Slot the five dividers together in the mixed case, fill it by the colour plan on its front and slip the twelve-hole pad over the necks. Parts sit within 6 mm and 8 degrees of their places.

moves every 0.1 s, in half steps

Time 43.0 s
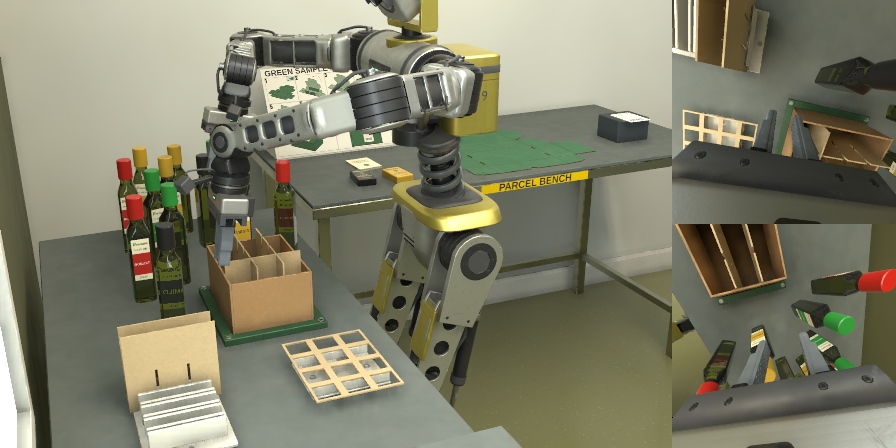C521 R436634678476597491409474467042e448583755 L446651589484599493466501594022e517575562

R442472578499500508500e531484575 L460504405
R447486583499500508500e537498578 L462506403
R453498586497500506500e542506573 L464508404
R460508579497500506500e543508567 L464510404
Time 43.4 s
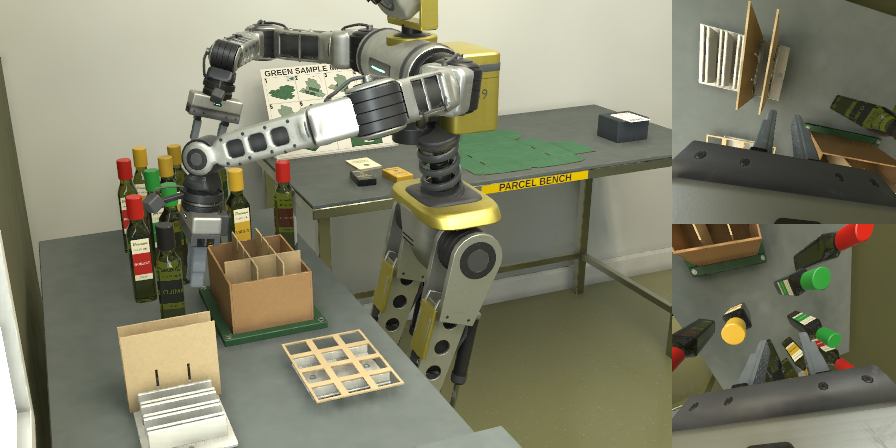C521 R424630695471595489411469468042e456581772 L438652569484599493466501594022e515578563

R468512564499500506500e537504552 L465512406498500500500
R478516541 L468516414
R487514520500502502500 L474522431
L484522455
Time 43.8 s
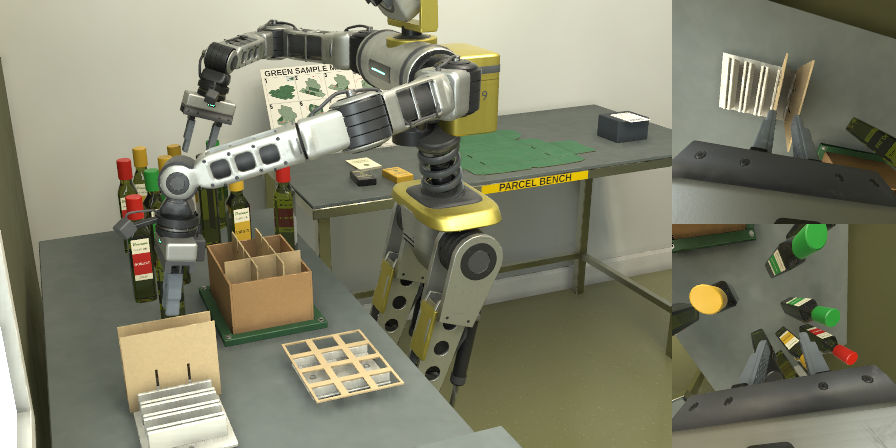C521 R419633705468594489411466468042e462582779 L431655551485599493466501594022e509584567

R500502502500500502500 L493518479
R502500500 L497510491498500502500
hold
hold
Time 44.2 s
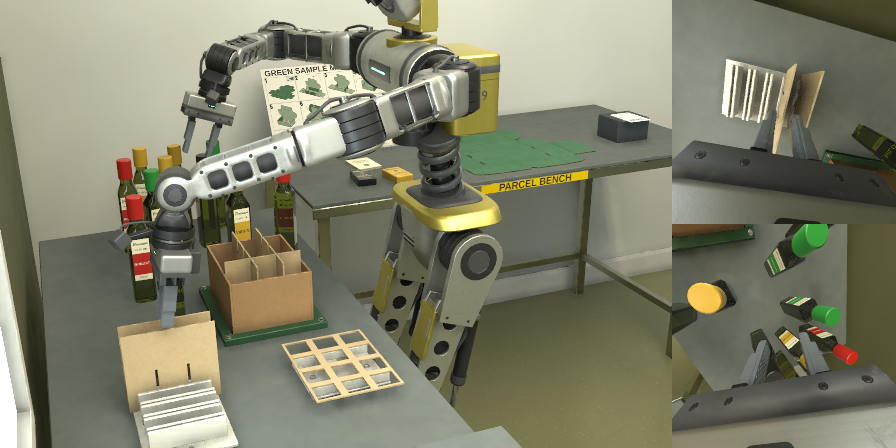C521 R419633706468594488412466468042e462582780 L430658548484598492466502594022e507586568

hold
L500510498
L500522498498500500500
L500538500
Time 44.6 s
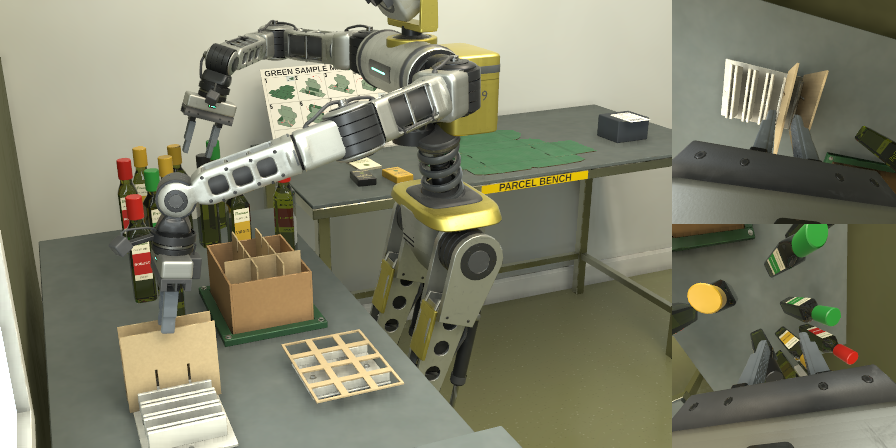C521 R420633706468594488412466468042e462582780 L430661548484598492466503594022e507587569

L500546500
L500542500
L500528500
L500514500
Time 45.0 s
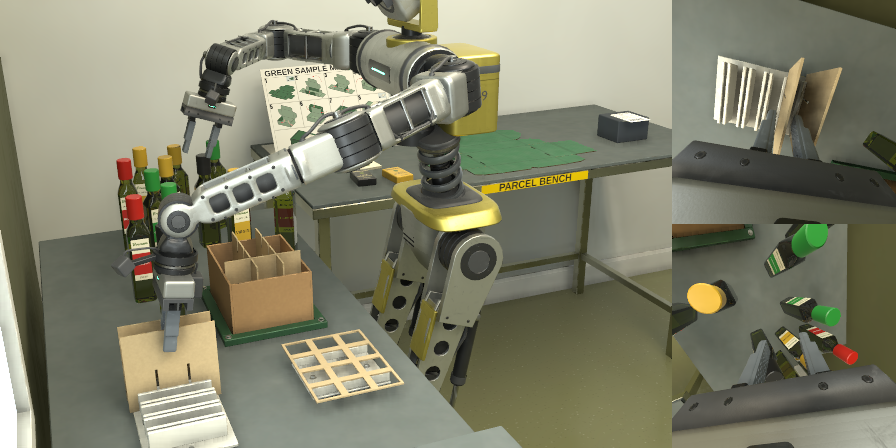C521 R419633706468594488412466468042e462582780 L430669548484598491466503594022e505592571

L500504500
hold
hold
L500500500500500498478
hold
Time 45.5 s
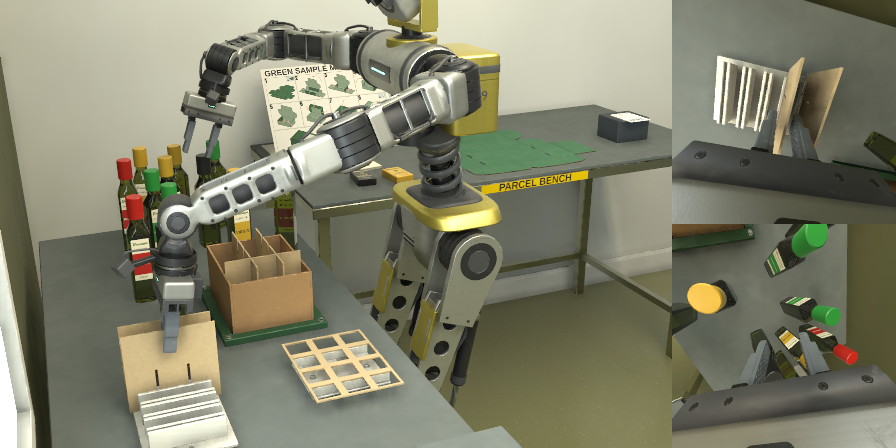C521 R419633706468594488412466468042e462582780 L430669548485599492466503594005e505592571

hold
hold
L500494500
L500482500
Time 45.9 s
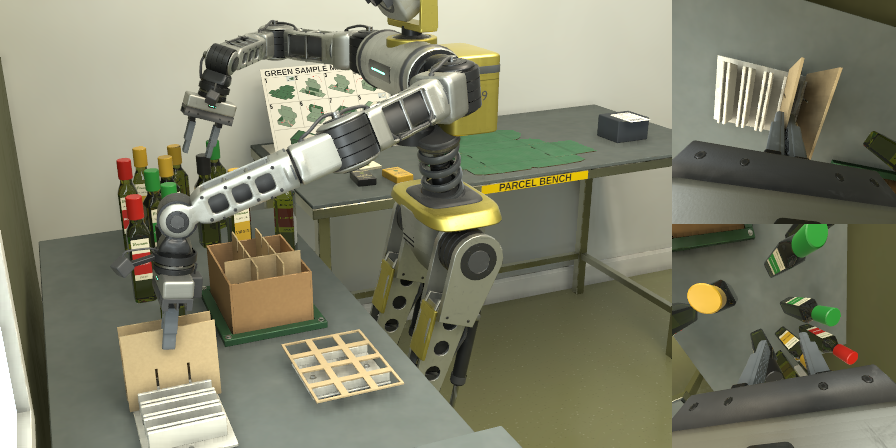C521 R419633705468594488412466468042e462582780 L430668548485599492466503594002e504592571

L500462500
L502440500
L506420503
L515408508
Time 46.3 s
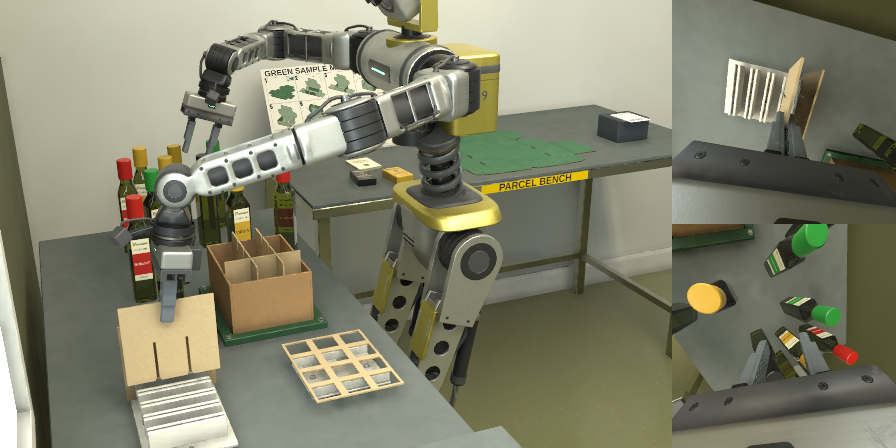C521 R419633706468594488412466468042e462582780 L431654548485598491466503594002e507585568

L526404514
L535406521
L537412534
L537420550500500500500
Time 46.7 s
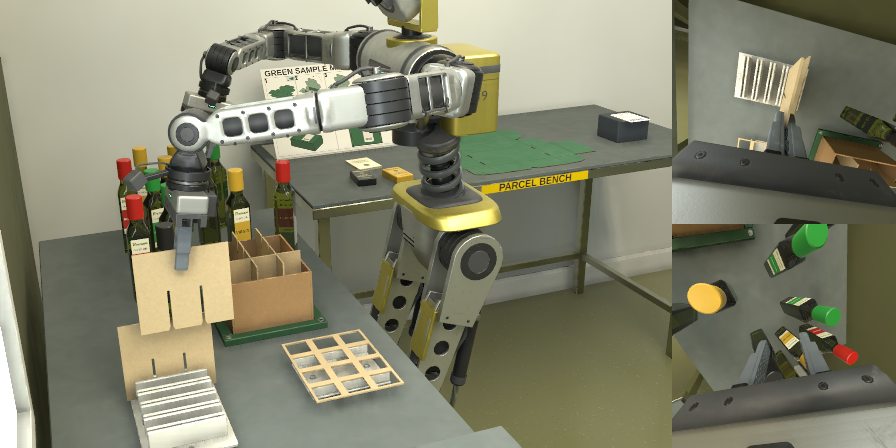C521 R419633705468594488412466468042e462582780 L438634554485598491466503594002e517574562

L530432567500500502500e536460487
L524450584502500502500e523464495
L520468596502500502500
L520484600
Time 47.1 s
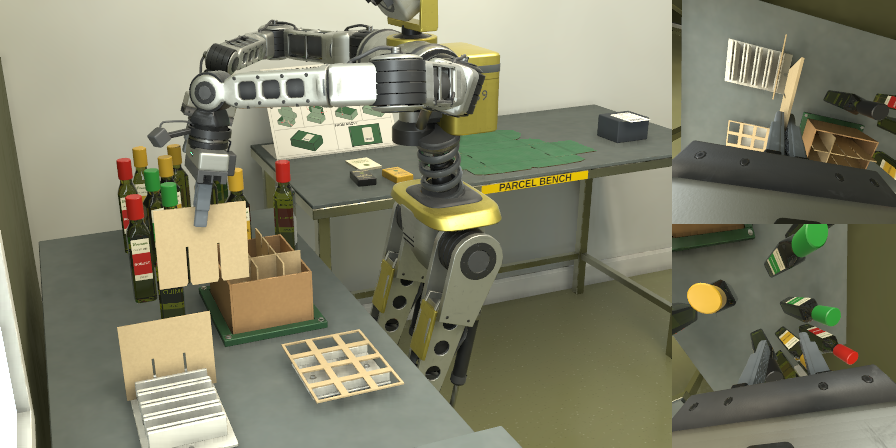C521 R419633706468594488412466468042e462582780 L444624572482598491466503594002e523567560

L519492602502500502500
L521500602
L521506602
L521508602502500502500
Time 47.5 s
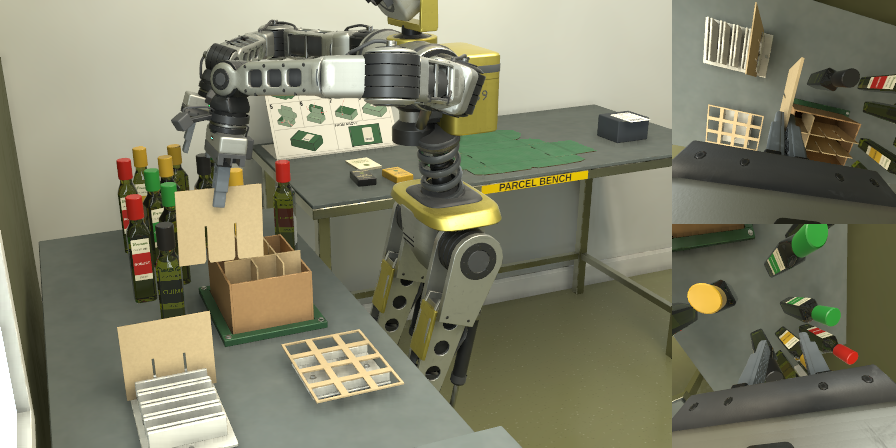C521 R419633706468594488412466468042e462582780 L448625594481598491466502594002e521565562

L523510601
L523512601e466482525
L523514601500500502500e459484530
L523516601e455490534
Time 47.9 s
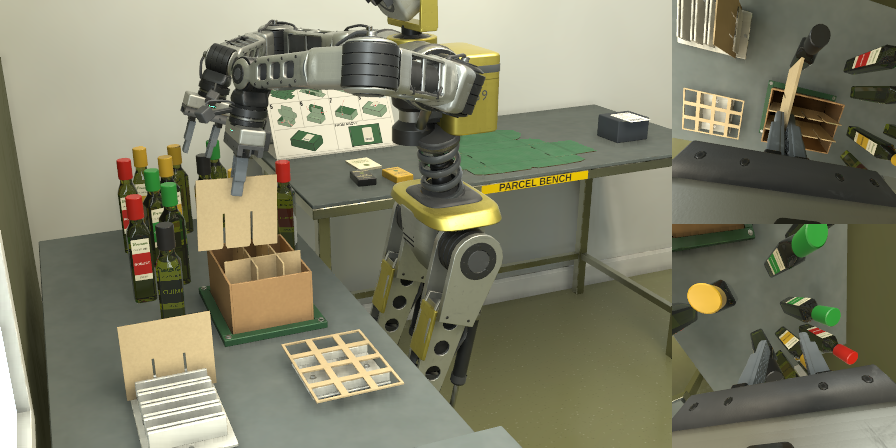C521 R419633706468594488412466468042e462582780 L454627616479597491466501594002e514562567

L522518596502500502500e452494539
L520520586
L516518567
L510516544
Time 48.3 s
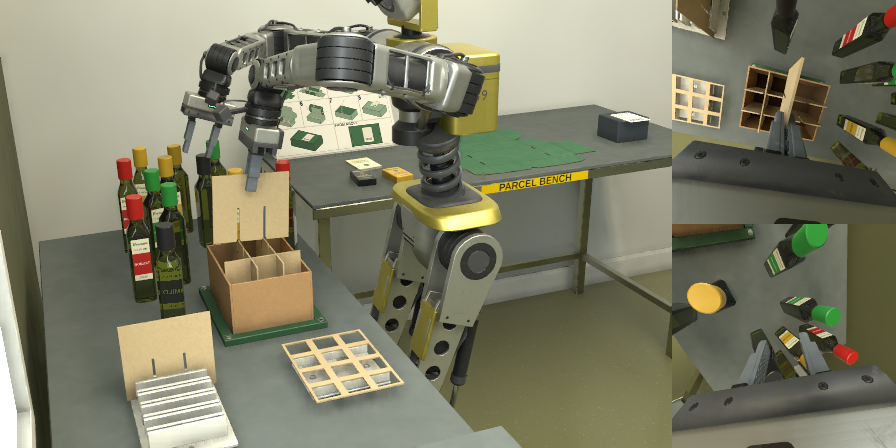C521 R419633706468594488412466468042e462582780 L458631633478597492466501594002e504561575

L505512521502500502500
L503506507
hold
hold
hold
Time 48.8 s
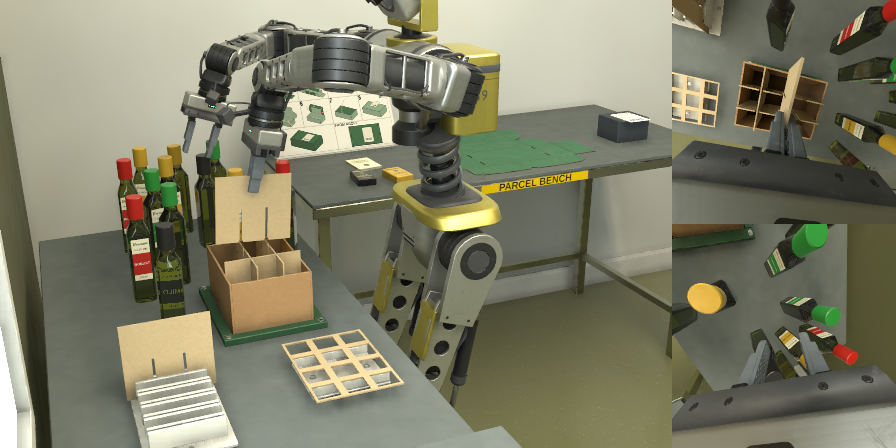C521 R420633705468594488412466468042e462582780 L458632634478597492466500594002e503562576

L498512500498502498500
L500526500
L500538500
L502540500
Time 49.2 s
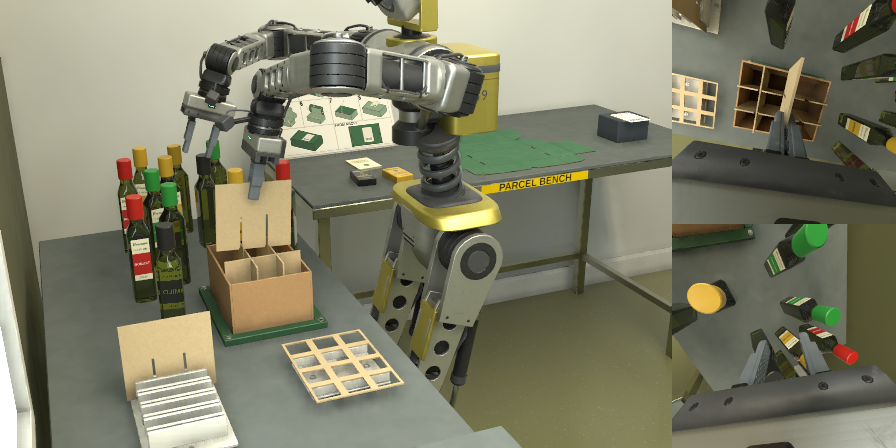C521 R419633706468594488412466468042e462582780 L458637635479597492467501594002e501564577

L504530503
L508520503
L506516503502500498500
L502520500503500496500
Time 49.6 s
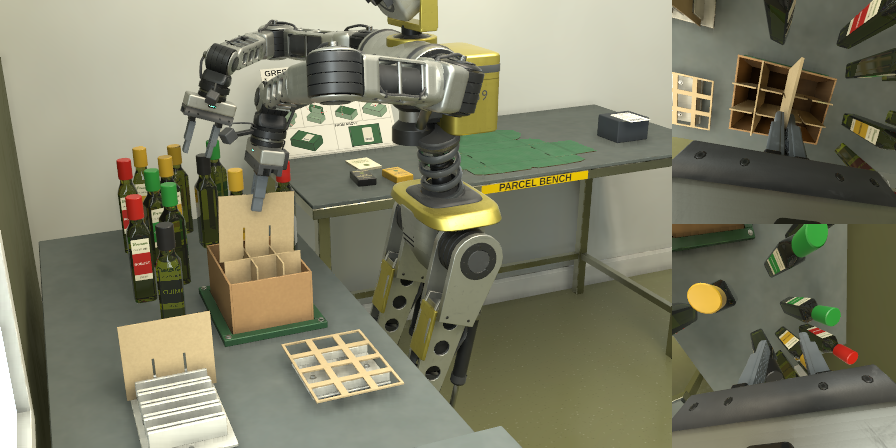C521 R419633706468594488412466468042e462582780 L459643635479597492467500594002e500567577

L496530497503500494500
L492540497503500492500e491518505
L492542497501500494500
L494542497501500496500
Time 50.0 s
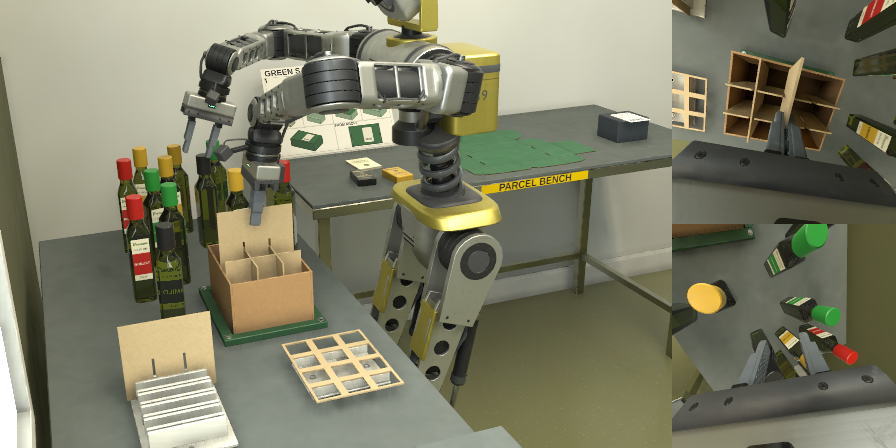C521 R419633706468594488412466468042e462582780 L458650634483598494467500594002e498571578

L496540499
L498538500
L500546500
L500556500
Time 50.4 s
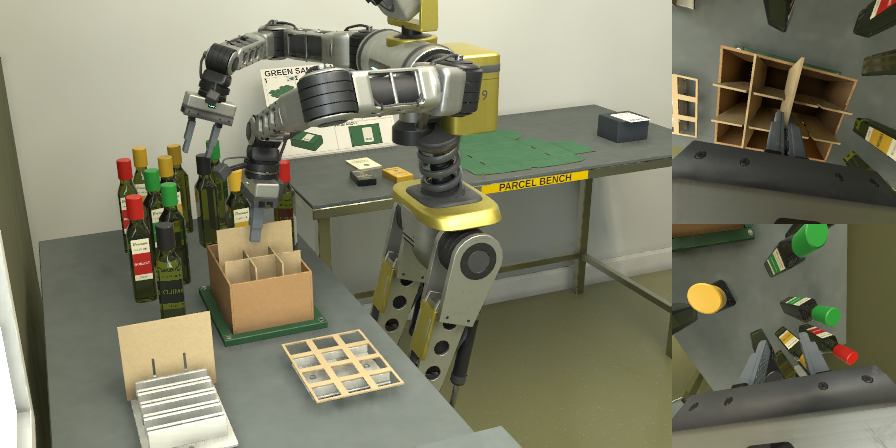C521 R419633706468594488412466468042e462582780 L457659634484599494467500594002e497577579

L500554498
L500542500
L500528500
L500516500
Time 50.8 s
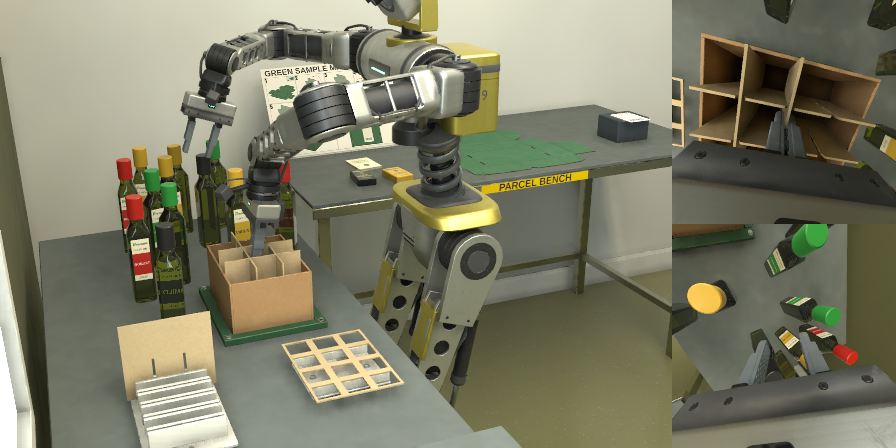C521 R419633706468594488412466468042e462582780 L457669634484599494467500594002e495583580

hold
hold
L500502500500500500520
hold
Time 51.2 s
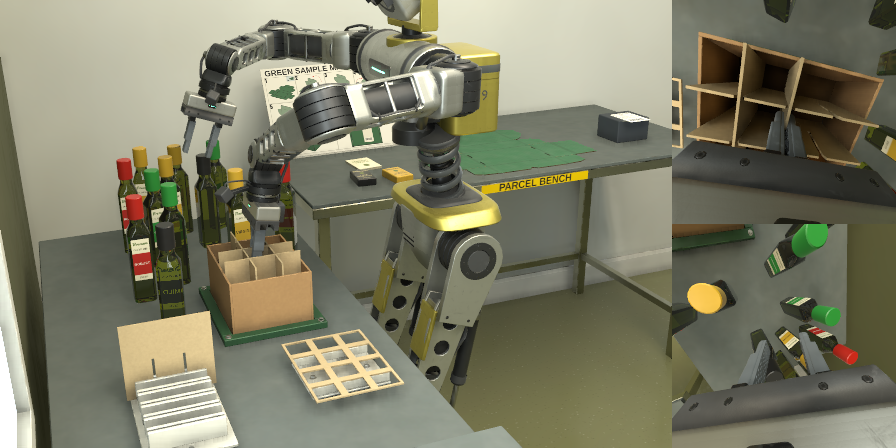C521 R420633706468594488412466468042e462582780 L457669634484599494467500594007e495583580

hold
L500500500
L500494500
L500482500
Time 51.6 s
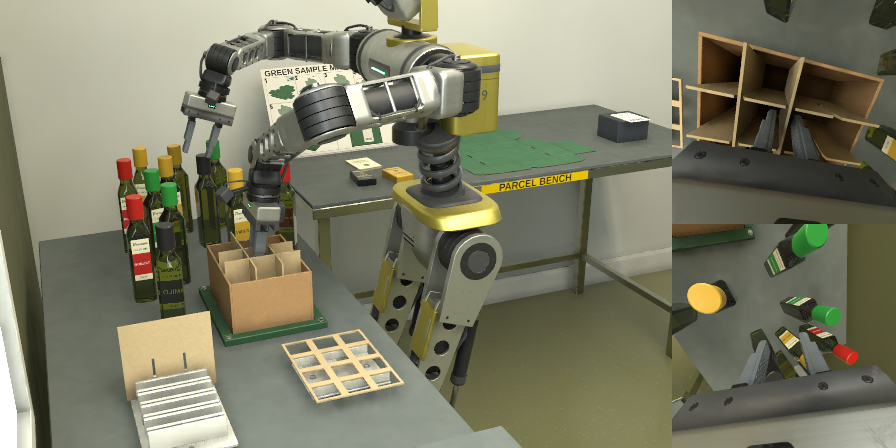C521 R419633706468594488412466468042e462582780 L457669634484599494467500594022e495583580

L500464500e505472495
L502448500e507462493
L497444491
L489452476
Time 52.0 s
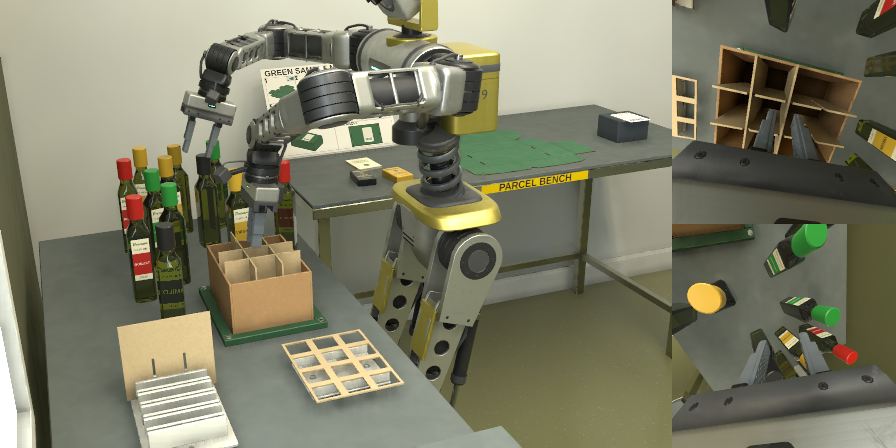C521 R419633706468594488412466468042e462582780 L457658633484599494467500594022e497576578

L480462455
L470470429498500500500
L463476412
L458482405
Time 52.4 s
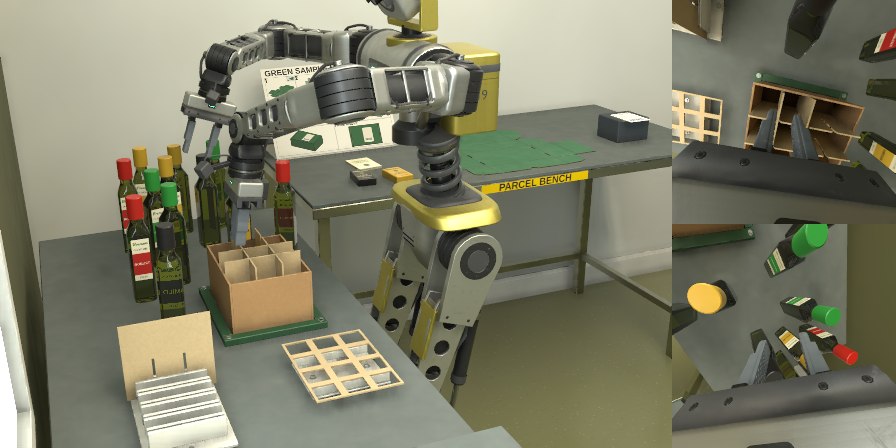C521 R419633706468594488412466468042e462582780 L450652617484599493467501594022e504573572

L458490405
L458498405
L460504403498500500500
L462506401e514504490
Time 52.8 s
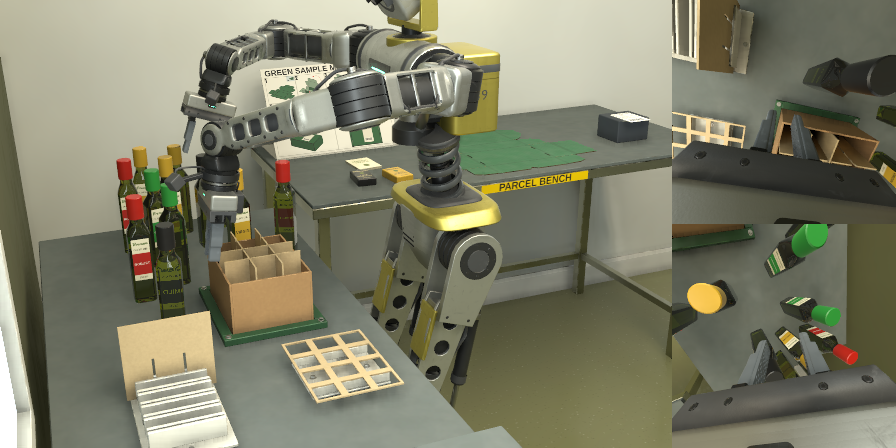C521 R419633706468594488412466468042e462582780 L441652596485599493467501594022e509575567

L464506400
L462502399
L464506400
L464508402
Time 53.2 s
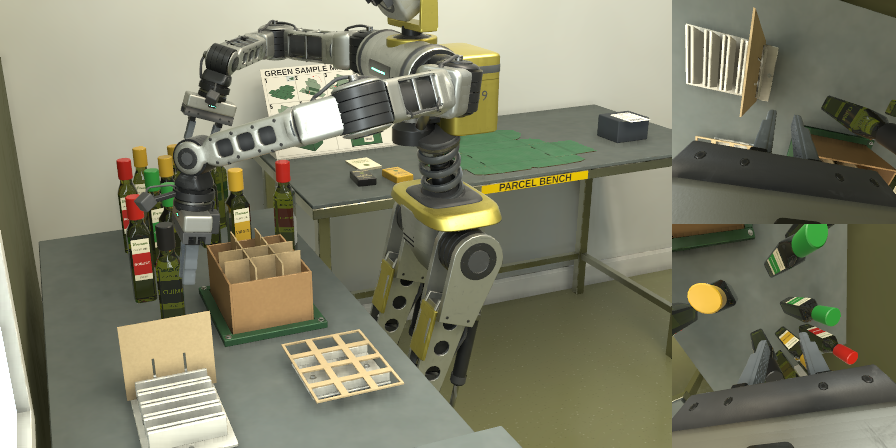C521 R420633706468594488412466468042e462582780 L433653574485599493467501594022e510578566

L467510406498500500500
L470514415
L475518434498500502500
L484520457
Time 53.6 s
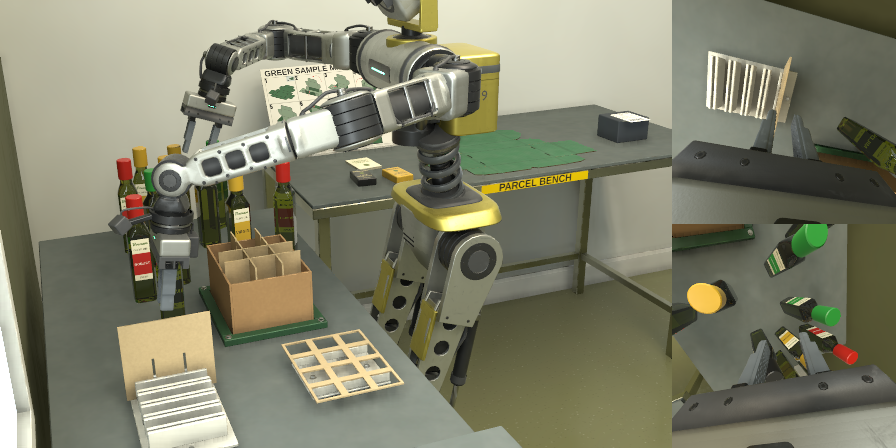C521 R419633706468594488412466468042e462582780 L428657558485599493467502594022e506583569

L493514479
L497506493
hold
hold
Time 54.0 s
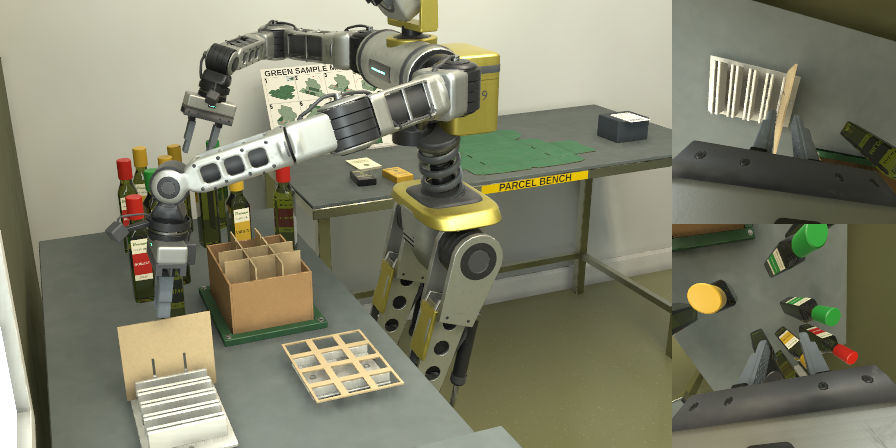C521 R419633706468594488412466468042e462582780 L427658557484598492467502594022e505585570

hold
L500510500
L500522500
L500538500
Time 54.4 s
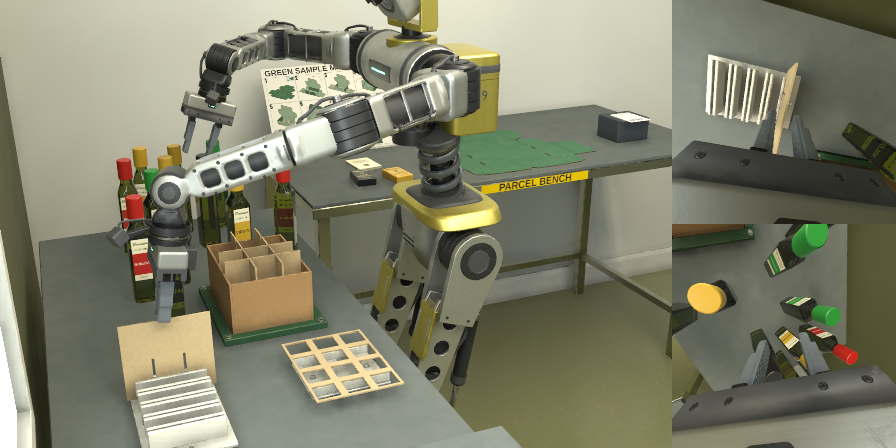C521 R419633706468594488412466468042e462582780 L427661557484598492466502594022e504586571

L500546500
L500542500
L500528500498500500500
L500514500
